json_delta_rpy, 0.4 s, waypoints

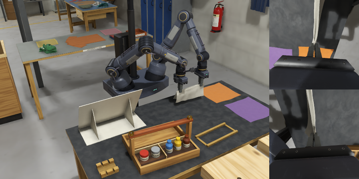R 333 175 141, 1 0 -100, 100 -8 1, 3. L 347 361 141, 0 0 -100, -100 8 0, 3. Base. Camera 1599 -920 1060, -76 43 -48, 51 86 -4

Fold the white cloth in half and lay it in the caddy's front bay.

{"right": {"position": {"x": 49.1, "y": -40.5, "z": 31.7}, "rotation": {"roll": -0.5, "pitch": -1.4, "yaw": -0.7}, "grip": 0.04}, "left": {"position": {"x": 52.8, "y": -40.8, "z": 31.0}, "rotation": {"roll": -0.2, "pitch": -1.0, "yaw": -0.7}, "grip": 0.05}, "base": {"forward": 0.2, "left": -0.2, "turn_left": 0.0}}
